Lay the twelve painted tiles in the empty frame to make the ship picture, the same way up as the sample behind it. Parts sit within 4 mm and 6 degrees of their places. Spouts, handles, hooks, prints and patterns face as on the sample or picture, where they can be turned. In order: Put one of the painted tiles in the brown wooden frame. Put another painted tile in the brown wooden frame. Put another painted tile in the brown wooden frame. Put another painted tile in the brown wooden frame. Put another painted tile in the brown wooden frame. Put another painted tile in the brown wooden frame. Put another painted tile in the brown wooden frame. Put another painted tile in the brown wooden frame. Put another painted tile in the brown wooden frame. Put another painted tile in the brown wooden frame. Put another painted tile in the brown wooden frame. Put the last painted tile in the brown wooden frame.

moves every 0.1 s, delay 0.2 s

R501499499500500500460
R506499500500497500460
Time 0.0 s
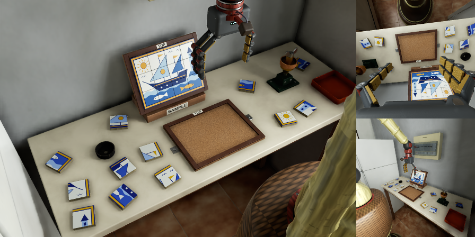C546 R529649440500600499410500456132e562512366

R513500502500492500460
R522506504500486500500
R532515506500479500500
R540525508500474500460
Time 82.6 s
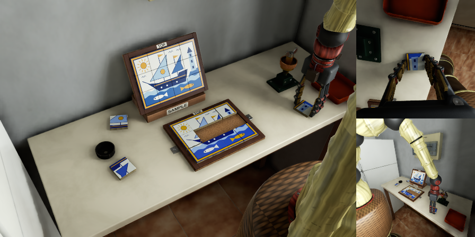C546 R607706464500600500567500425056e594548410

R500498499500500500504
hold
hold
R499491498
R498485498500501500500
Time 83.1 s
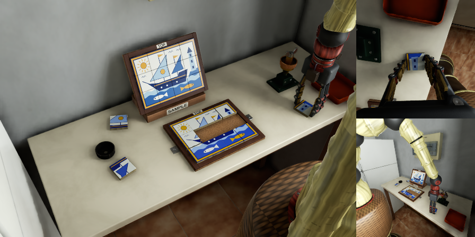C546 R607706464500600500567500425056e594548410

R492482497500506500500
R484484494500513500500
R473486492500522500500
R463489489500529500500
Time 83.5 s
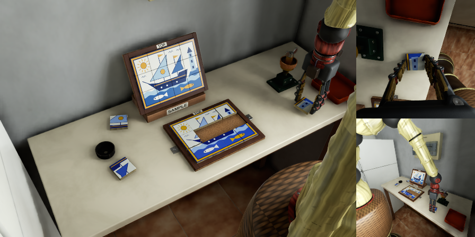C546 R605702464499600500564500423056e593544408

R456492487500536500500
R451493485500540501500
R450494485500542501500
R450495484500542501500
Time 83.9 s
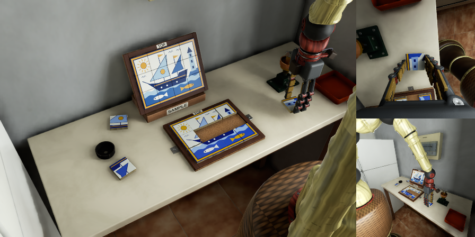C546 R591698460501600500528500404056e584540404

R450497485500542501500
R449498485500542501500
R451500486500540501500
R454501486500538501500
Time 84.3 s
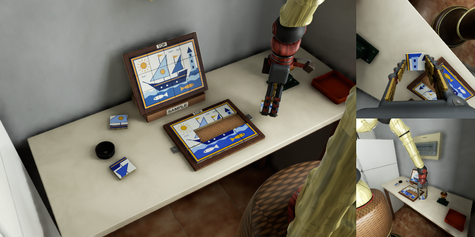C546 R570696454501600500468501405056e573537400

R461502488500532502500
R470503491500526502500
R481504494500517501500
R490504496500510501500
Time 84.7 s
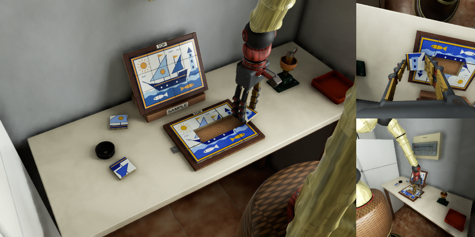C546 R551697449501600500424501436056e562537398

R496502498
hold
R500498500500500500500
hold
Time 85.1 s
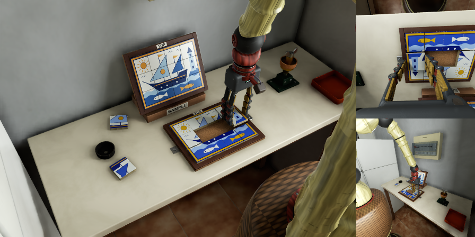C546 R545700447500600500413500450056e558538399

hold
hold
hold
R502498500
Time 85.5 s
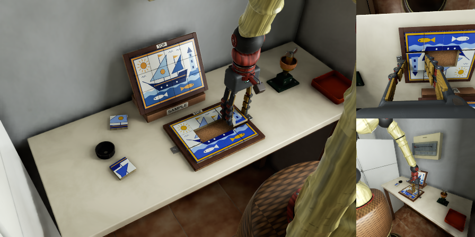C546 R545700448500600500413500450056e558538399

hold
hold
hold
R500501499
R500504499
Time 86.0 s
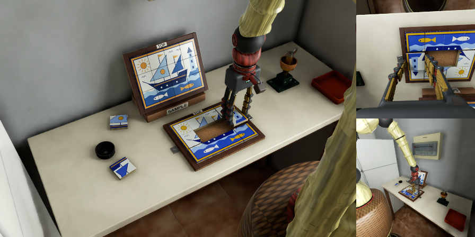C546 R545699448500600500413500450056e558538399

R501508499
R501509499
R502507499
R503503500
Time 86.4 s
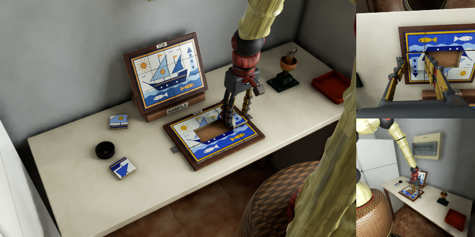C546 R545702448500600500413500450056e558539400

hold
hold
R502499499500500500510
R502499499500500500505
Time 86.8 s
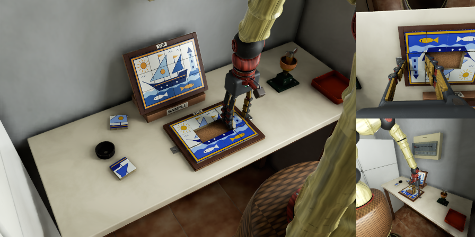C546 R546704448500600500413500450056e558541402

hold
hold
hold
hold
hold
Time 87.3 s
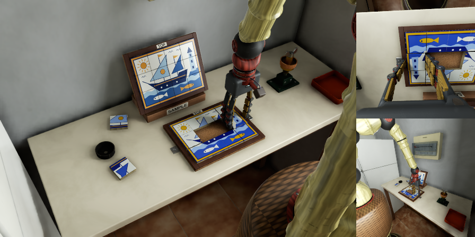C546 R546704448500600500413500450061e558541402

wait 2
R500492500
R498485498500499500507
R486481493500496500500
R471483486500492500500
